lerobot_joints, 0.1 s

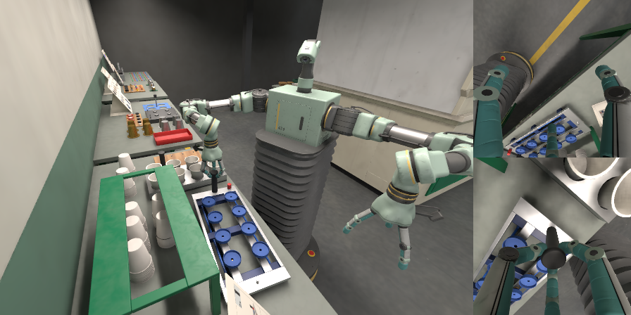R joints 79 47 -83 122 -131 113 55, 404 -197 142, -4 2 -100, -95 30 4, 22, tips 0 -17 145, 17 10 145, -17 10 145. L joints 106 80 -99 111 -124 116 43, 386 457 219, 0 0 -100, 62 78 0, 142, tips 0 82 147, 71 -41 147, -71 -41 147. Torso joints 388. Base. Camera 972 426 708, -66 -57 -49, -66 75 2
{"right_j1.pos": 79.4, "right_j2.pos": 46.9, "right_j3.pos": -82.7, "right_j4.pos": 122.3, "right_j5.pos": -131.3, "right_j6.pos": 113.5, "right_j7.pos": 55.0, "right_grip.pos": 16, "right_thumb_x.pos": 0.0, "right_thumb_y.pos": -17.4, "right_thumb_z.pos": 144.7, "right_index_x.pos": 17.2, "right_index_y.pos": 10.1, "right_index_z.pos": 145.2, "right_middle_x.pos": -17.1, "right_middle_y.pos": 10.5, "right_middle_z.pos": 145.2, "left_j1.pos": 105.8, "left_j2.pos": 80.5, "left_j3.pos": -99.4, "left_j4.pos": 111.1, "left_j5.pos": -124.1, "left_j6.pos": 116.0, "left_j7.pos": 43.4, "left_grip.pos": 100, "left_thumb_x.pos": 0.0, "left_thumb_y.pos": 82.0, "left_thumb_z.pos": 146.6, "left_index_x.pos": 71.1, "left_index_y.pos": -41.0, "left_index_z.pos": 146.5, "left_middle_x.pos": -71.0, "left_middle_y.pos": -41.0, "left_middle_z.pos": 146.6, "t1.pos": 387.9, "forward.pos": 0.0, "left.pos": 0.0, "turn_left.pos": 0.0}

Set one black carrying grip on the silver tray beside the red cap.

{"right_j1.pos": 79.4, "right_j2.pos": 46.9, "right_j3.pos": -82.7, "right_j4.pos": 122.2, "right_j5.pos": -131.3, "right_j6.pos": 113.5, "right_j7.pos": 55.0, "right_grip.pos": 17, "right_thumb_x.pos": 0.0, "right_thumb_y.pos": -19.5, "right_thumb_z.pos": 144.7, "right_index_x.pos": 18.3, "right_index_y.pos": 11.1, "right_index_z.pos": 145.2, "right_middle_x.pos": -18.2, "right_middle_y.pos": 11.5, "right_middle_z.pos": 145.2, "left_j1.pos": 105.8, "left_j2.pos": 80.4, "left_j3.pos": -99.4, "left_j4.pos": 111.1, "left_j5.pos": -124.1, "left_j6.pos": 116.0, "left_j7.pos": 43.4, "left_grip.pos": 100, "left_thumb_x.pos": 0.0, "left_thumb_y.pos": 82.0, "left_thumb_z.pos": 146.6, "left_index_x.pos": 71.1, "left_index_y.pos": -41.0, "left_index_z.pos": 146.5, "left_middle_x.pos": -71.1, "left_middle_y.pos": -41.0, "left_middle_z.pos": 146.5, "t1.pos": 387.8, "forward.pos": 0.0, "left.pos": 0.0, "turn_left.pos": 0.0}
